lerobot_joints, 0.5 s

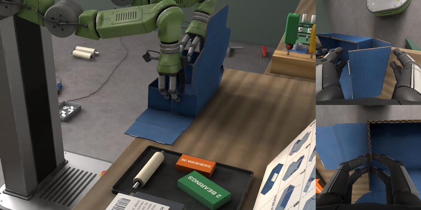R joints -12 -10 68 43 39 -118 -36, 531 -101 811, 8 0 -100, 4 100 0, 0, tips 18 0 144, 18 13 144, -18 8 143, -18 -6 143. L joints 12 -10 67 40 80 -134 -48, 496 156 822, -6 -52 -85, 2 85 -52, 119, tips 19 68 147, 18 -67 147, -18 -67 147, -18 67 147. Torso joints 677. Base. Camera 933 -1233 1409, -33 82 -46, 93 38 1
{"right_j1.pos": -12.5, "right_j2.pos": -9.9, "right_j3.pos": 68.1, "right_j4.pos": 42.7, "right_j5.pos": 39.1, "right_j6.pos": -118.5, "right_j7.pos": -35.5, "right_grip.pos": 0, "right_thumb_x.pos": 18.2, "right_thumb_y.pos": -0.2, "right_thumb_z.pos": 143.5, "right_index_x.pos": 18.4, "right_index_y.pos": 12.8, "right_index_z.pos": 144.3, "right_middle_x.pos": -18.4, "right_middle_y.pos": 7.6, "right_middle_z.pos": 143.3, "right_ring_x.pos": -18.4, "right_ring_y.pos": -6.2, "right_ring_z.pos": 142.9, "left_j1.pos": 11.5, "left_j2.pos": -9.8, "left_j3.pos": 66.8, "left_j4.pos": 40.0, "left_j5.pos": 80.2, "left_j6.pos": -133.6, "left_j7.pos": -47.9, "left_grip.pos": 94, "left_thumb_x.pos": 18.7, "left_thumb_y.pos": 67.7, "left_thumb_z.pos": 146.6, "left_index_x.pos": 18.4, "left_index_y.pos": -67.2, "left_index_z.pos": 146.6, "left_middle_x.pos": -18.4, "left_middle_y.pos": -67.1, "left_middle_z.pos": 146.6, "left_ring_x.pos": -18.4, "left_ring_y.pos": 66.8, "left_ring_z.pos": 146.8, "t1.pos": 676.5, "forward.pos": 0.0, "left.pos": 0.0, "turn_left.pos": 0.0}

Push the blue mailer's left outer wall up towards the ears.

{"right_j1.pos": -12.6, "right_j2.pos": -9.8, "right_j3.pos": 67.2, "right_j4.pos": 42.7, "right_j5.pos": 38.3, "right_j6.pos": -117.4, "right_j7.pos": -35.9, "right_grip.pos": 0, "right_thumb_x.pos": 18.3, "right_thumb_y.pos": 14.1, "right_thumb_z.pos": 134.8, "right_index_x.pos": 18.4, "right_index_y.pos": -4.2, "right_index_z.pos": 137.8, "right_middle_x.pos": -18.4, "right_middle_y.pos": -5.1, "right_middle_z.pos": 137.6, "right_ring_x.pos": -18.4, "right_ring_y.pos": 6.4, "right_ring_z.pos": 137.1, "left_j1.pos": 7.1, "left_j2.pos": -12.6, "left_j3.pos": 71.5, "left_j4.pos": 40.9, "left_j5.pos": 80.8, "left_j6.pos": -133.7, "left_j7.pos": -42.4, "left_grip.pos": 94, "left_thumb_x.pos": 18.8, "left_thumb_y.pos": 67.6, "left_thumb_z.pos": 146.6, "left_index_x.pos": 18.4, "left_index_y.pos": -67.6, "left_index_z.pos": 146.0, "left_middle_x.pos": -18.4, "left_middle_y.pos": -67.1, "left_middle_z.pos": 146.1, "left_ring_x.pos": -18.4, "left_ring_y.pos": 67.9, "left_ring_z.pos": 146.2, "t1.pos": 676.0, "forward.pos": 0.0, "left.pos": 0.1, "turn_left.pos": 0.0}
